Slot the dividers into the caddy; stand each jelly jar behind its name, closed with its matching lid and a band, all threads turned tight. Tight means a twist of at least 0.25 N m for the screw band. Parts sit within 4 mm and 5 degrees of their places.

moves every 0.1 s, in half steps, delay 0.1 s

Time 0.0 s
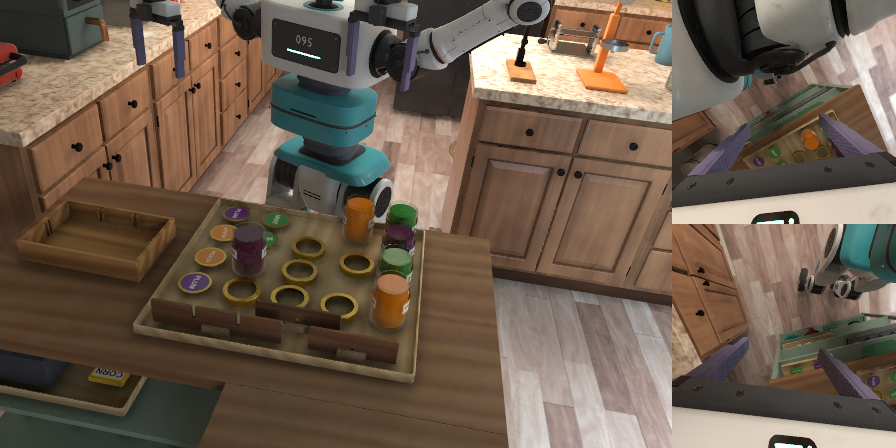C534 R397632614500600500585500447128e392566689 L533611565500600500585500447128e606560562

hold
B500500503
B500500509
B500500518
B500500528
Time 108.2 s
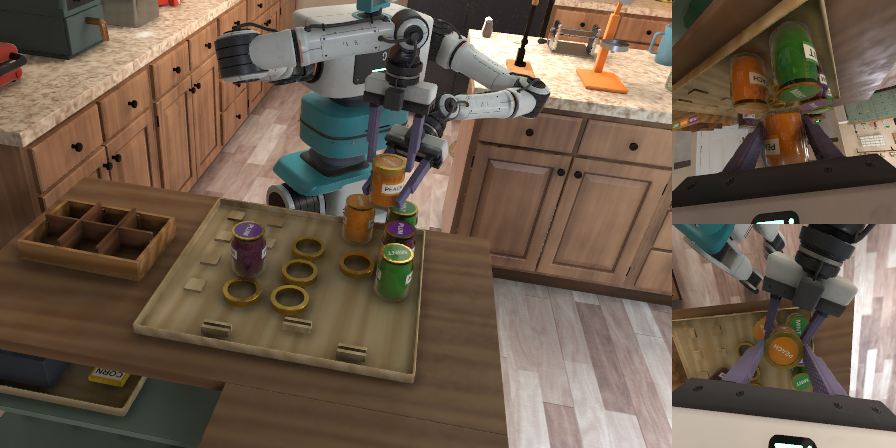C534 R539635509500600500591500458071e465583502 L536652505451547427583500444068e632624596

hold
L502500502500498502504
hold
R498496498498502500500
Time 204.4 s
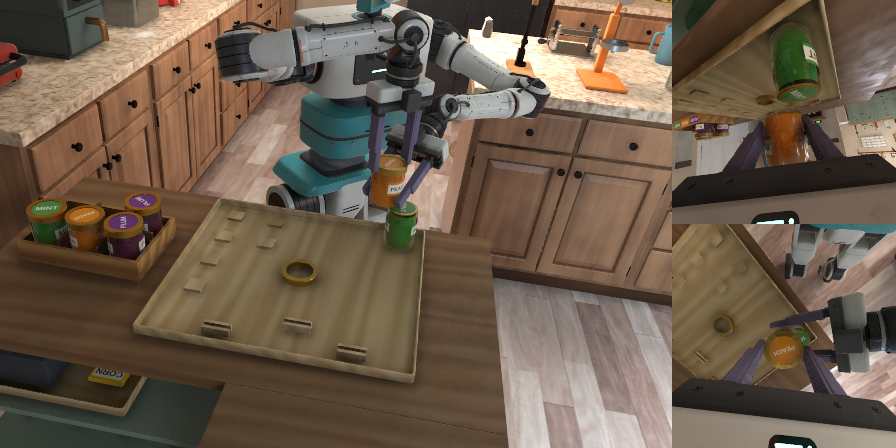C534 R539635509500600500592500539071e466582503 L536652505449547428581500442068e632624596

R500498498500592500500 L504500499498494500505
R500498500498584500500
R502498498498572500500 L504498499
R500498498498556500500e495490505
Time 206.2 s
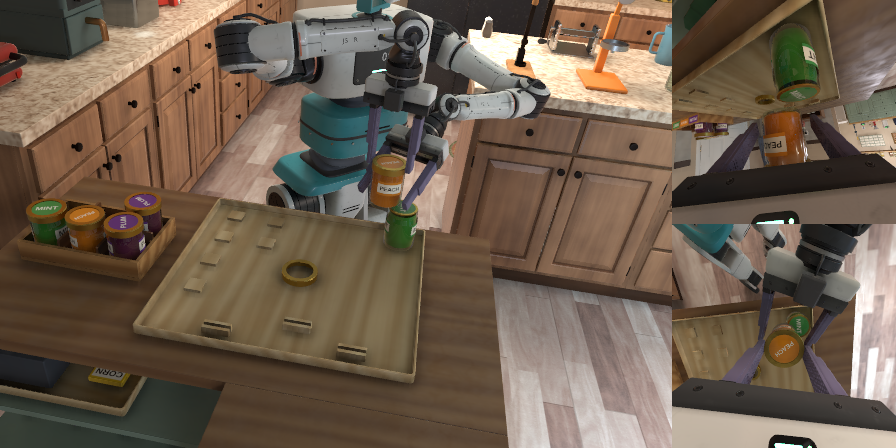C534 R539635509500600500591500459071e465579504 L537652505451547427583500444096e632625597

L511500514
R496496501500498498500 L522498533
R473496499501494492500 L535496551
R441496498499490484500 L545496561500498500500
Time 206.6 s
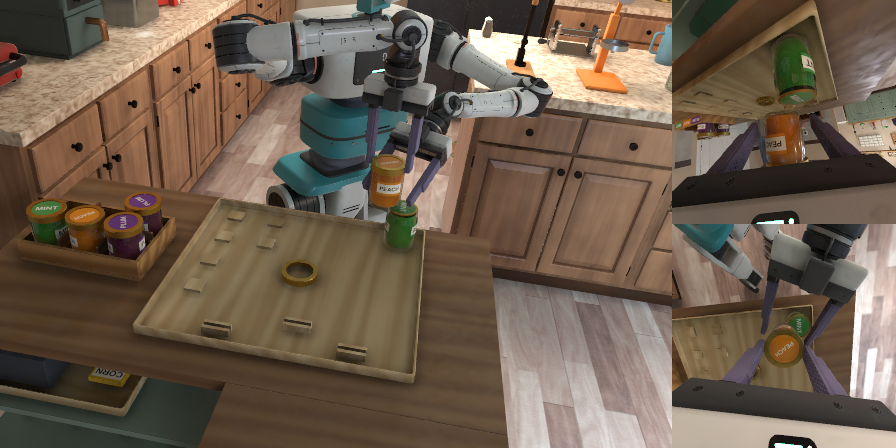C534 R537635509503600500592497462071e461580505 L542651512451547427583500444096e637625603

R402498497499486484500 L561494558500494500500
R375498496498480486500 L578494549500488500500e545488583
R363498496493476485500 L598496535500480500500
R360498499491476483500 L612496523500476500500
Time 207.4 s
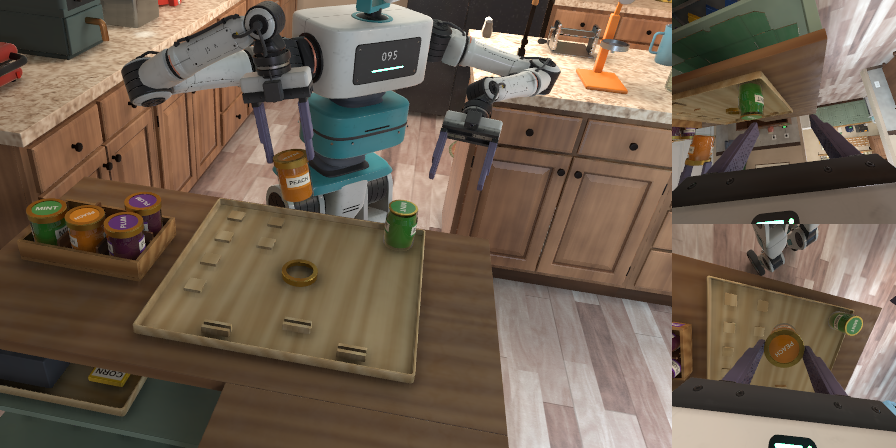C534 R484635508521597492598479494071e411612535 L583650526474547416596500470096e651622639

R413496499491484506500e473536556 L566498506500484500500e505486540
R409498500489484508500e463514578 L550498505500488498500
R399496502488482510500e462498594 L538498505500490498500
R390494499488480510500e467496601 L523500504500494500500
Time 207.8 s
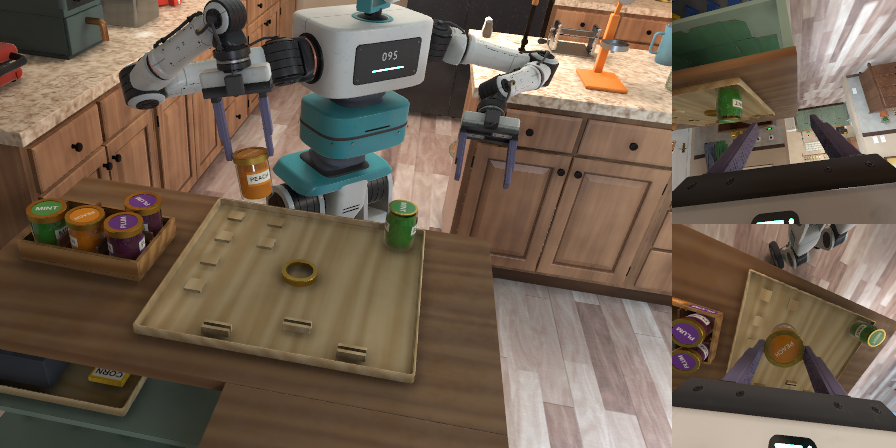C534 R463635509517598486598484509071e404617552 L595649527483547413598500480096e652620646

R384496498488478512500e476492602
R383496494495478517500e481472589
R384494490504478520500e490448559
R385494484509476519500e496434545
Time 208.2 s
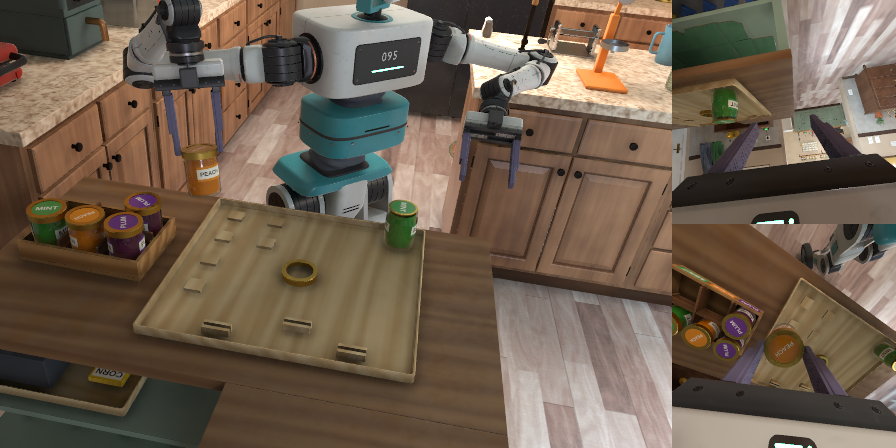C534 R437635508508599485596496526071e400611571 L596650527483547413598500481096e652620646

R383494482509476517500e500424545
R379496485506476513500e506418546
R378496487504476509500e509434529
R381494491499478508500e505472515
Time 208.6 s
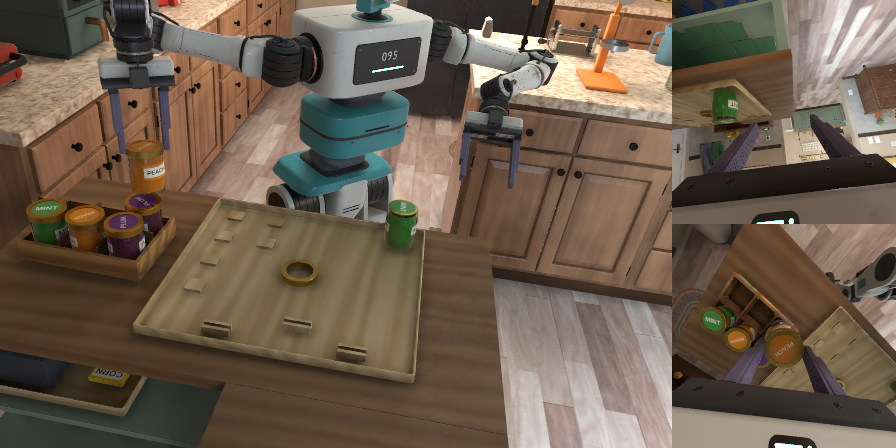C534 R410634505501600492590502544071e401594580 L596650527483547413598500481096e652620646

R385498492497478509500e501496504 L500498500
R408500496497482507500
R441498498499490504500
R471498499498496502500
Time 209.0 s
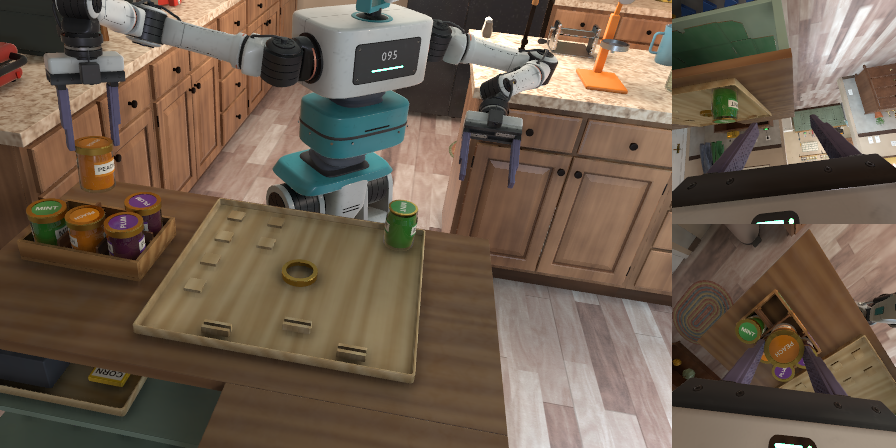C534 R390634504498600490583507555071e401594580 L596649527483547413598500481096e652620646

hold
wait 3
R500498500
R502498500
hold
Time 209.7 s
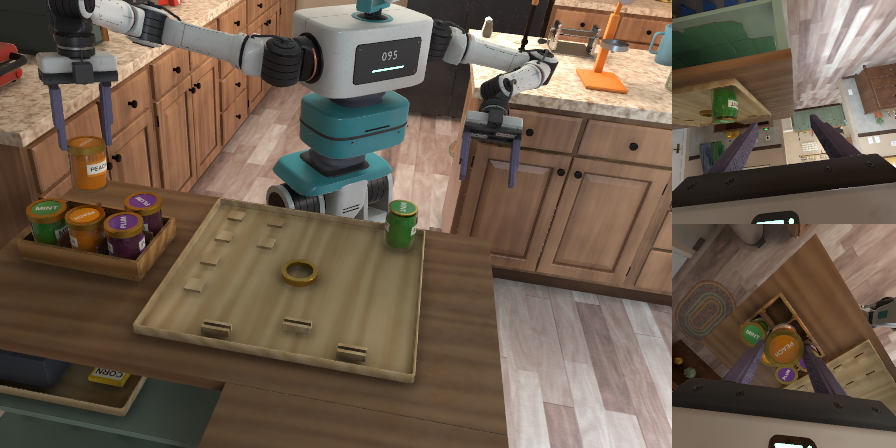C534 R389634504498599490583507556071e401594580 L596649527483547413598500481096e652620646

hold
hold
R510512498504498499500
R519532495508498499500
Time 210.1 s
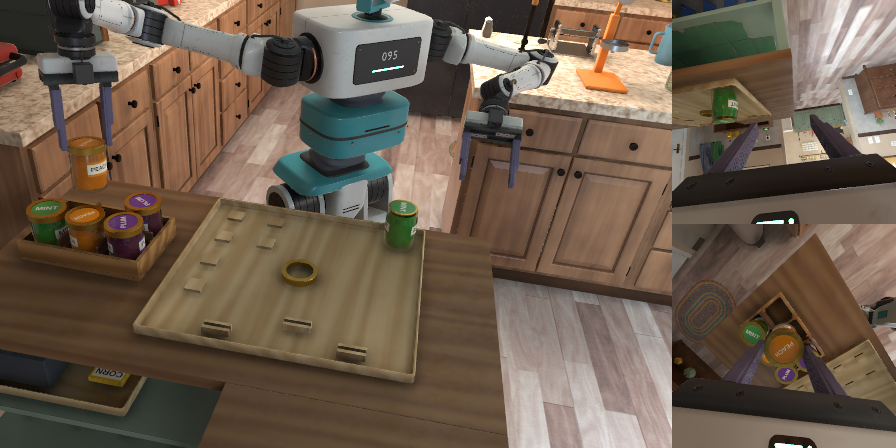C534 R389634504498600490583507556071e401594580 L596649527483547413598500481096e652620646

R530550488512500498500e501494484
R536562487514500498500e502484479
R525554493510500498500e501490486
R508542499
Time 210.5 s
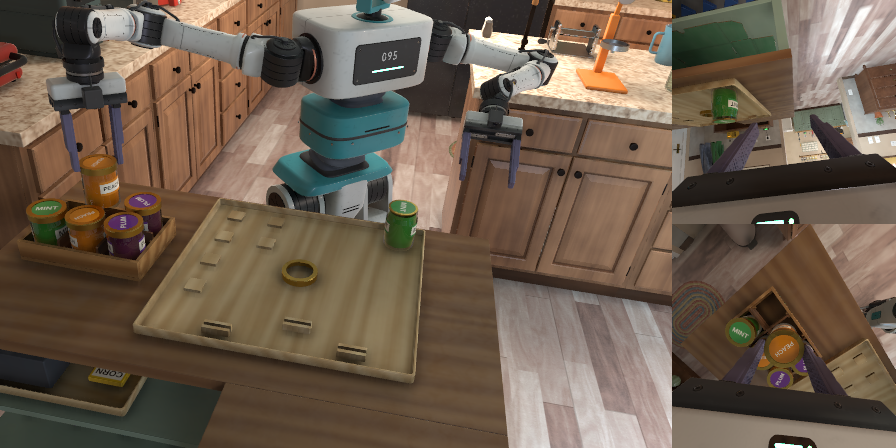C534 R396647502500600500582501557071e401593576 L596649527483547413598500481096e652620646

R500536502
R500532502
R500532500
R500532500
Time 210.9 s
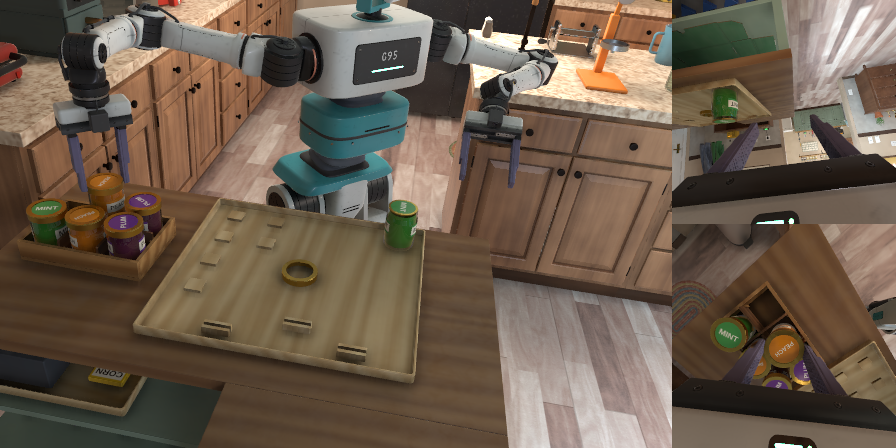C534 R396656502500600500583500556071e401595577 L596649527483547413598500481096e652620646

R500524500
R500516502
R502510500
R500504500
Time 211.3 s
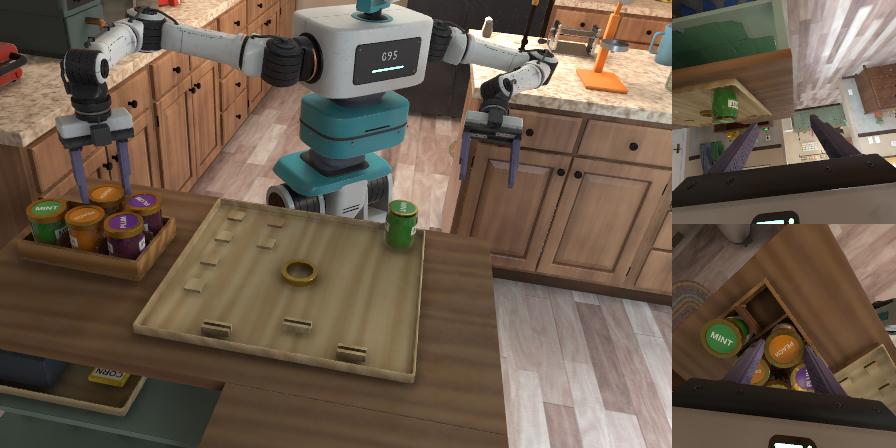C534 R396661502500600500582500557071e401596577 L596649527483547413598500481096e652620646

R500500500
hold
hold
R500500500500500500510
R500500500500500500509
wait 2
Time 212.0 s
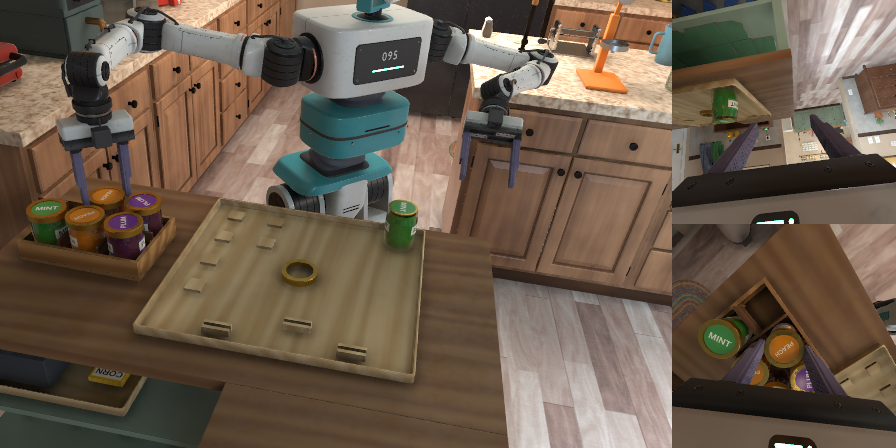C534 R396662502500600500582500557071e401596577 L596649527483547413598500481096e652620646

hold
hold
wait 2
R500480500
R502462498500504500505
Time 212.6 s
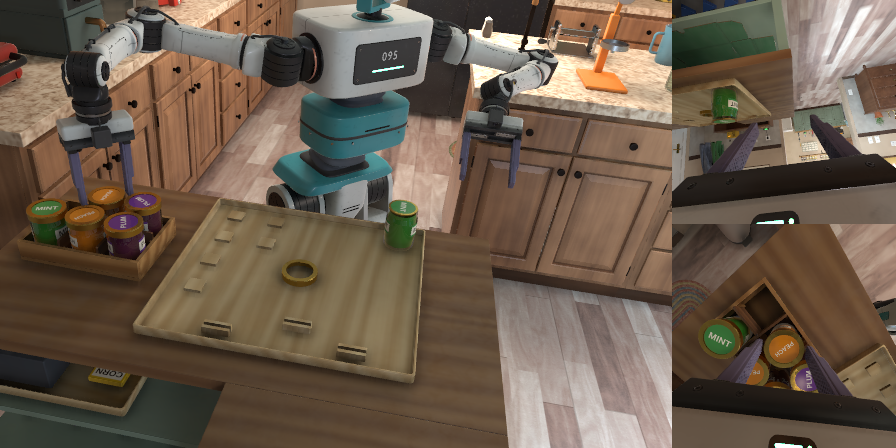C534 R396660502500600500582500557080e401595577 L596649527483547413598500481096e652620646

R508464490500522500500
R515476481500540500500
R521488468500560500500
R527496461500576500500
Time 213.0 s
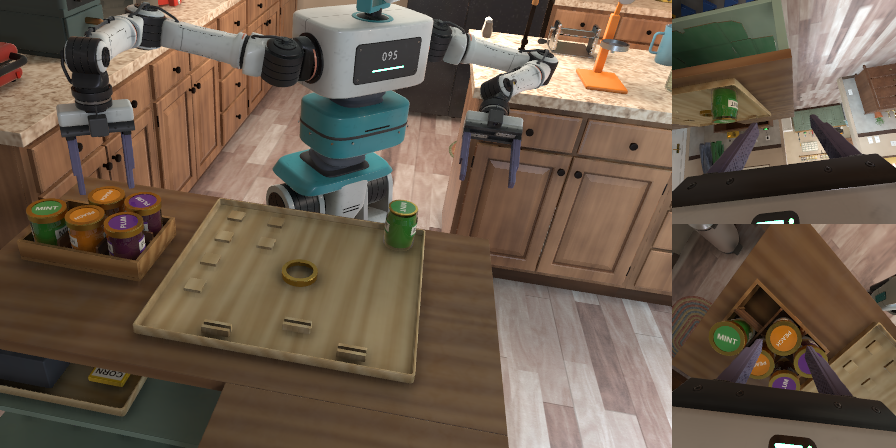C534 R399654497500600500596500530085e401593573 L596649527483547413598500481096e652620646

R531500458500584500500e503502459
R531500456500586498500
R529500456500584498500
R529500458500584500500
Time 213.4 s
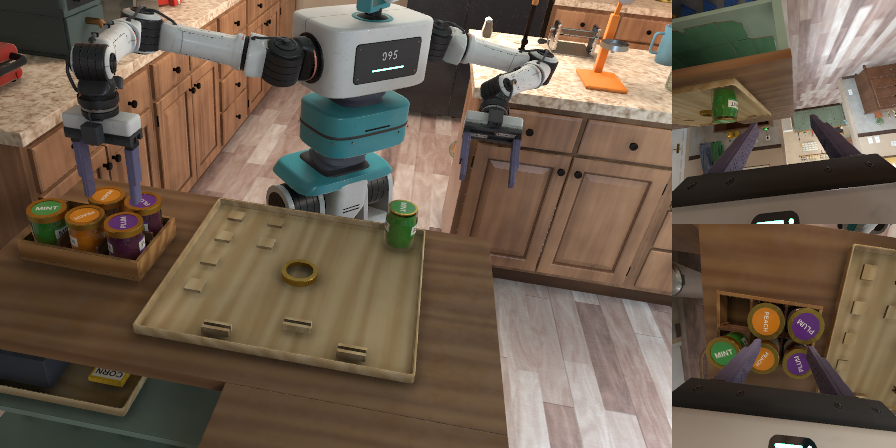C534 R405654488500600500594500466085e402593563 L596649527483547413598500481096e652620646

R529500460500580500500
R526500463500574500500
R519500472498556500500
R511500484498534500500
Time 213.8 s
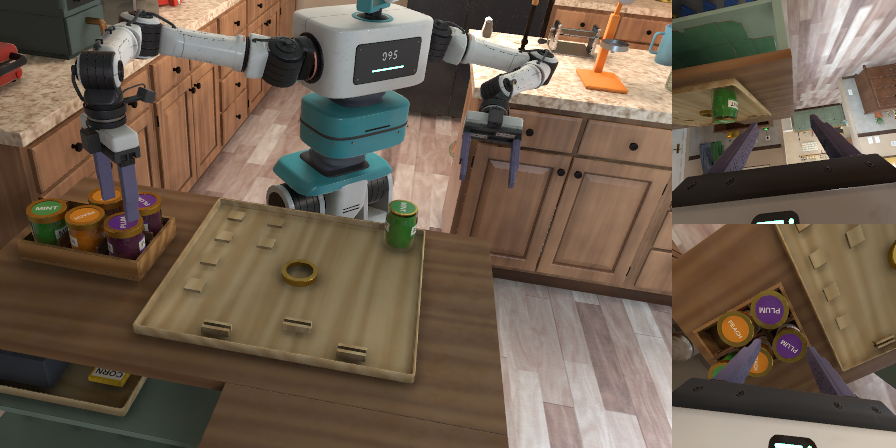C534 R411654480500600500563500422085e404593554 L596650527483547413598500481096e652620646

R505500493500516500500
hold
hold
hold
hold
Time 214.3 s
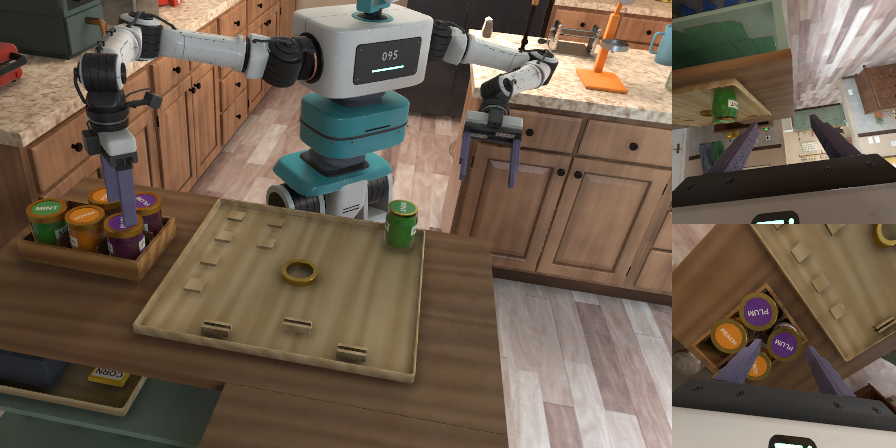C534 R412654479500600500557500418085e405593553 L596649527483547413598500481096e652620646

hold
hold
R498500500
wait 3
R502518500
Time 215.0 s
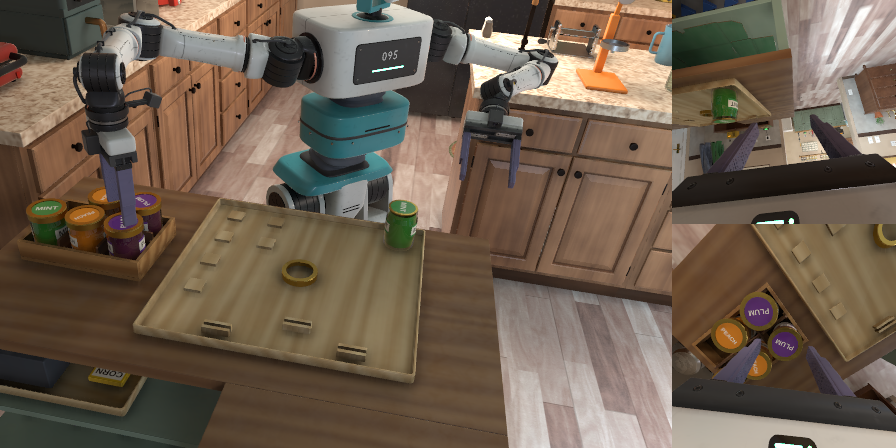C534 R411654479500600500557500418085e405593553 L596649527483547413598500481096e652620646

R502538498
R502536498
R502524498498500500478
R500514500
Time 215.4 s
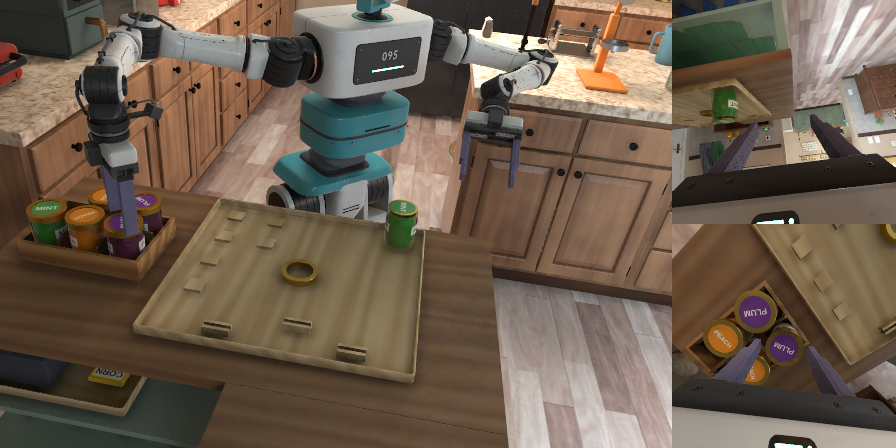C534 R412661479500600500557500418085e404593553 L596649527483547413598500481096e652620646

hold
hold
R500500500
hold
